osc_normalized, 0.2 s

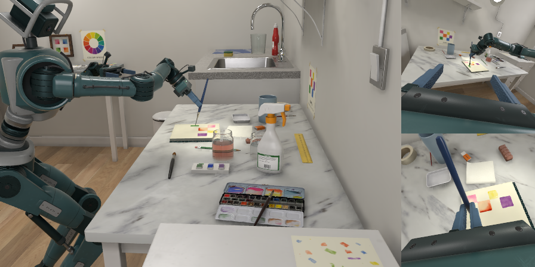R 652 -81 114, 57 -29 -77, -45 -89 0, 9. L 438 326 205, 55 -83 -7, -84 -55 1, 110. Base. Camera -7 -1590 507, 38 87 -31, 91 -41 -3

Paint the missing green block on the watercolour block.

[-0.102, 0.017, -0.019, 0.000, 0.000, 0.000, 1.00, 0.000, 0.000, 0.000, 0.000, 0.000, 0.000, -1.00, 0.000, 0.000, 0.000]
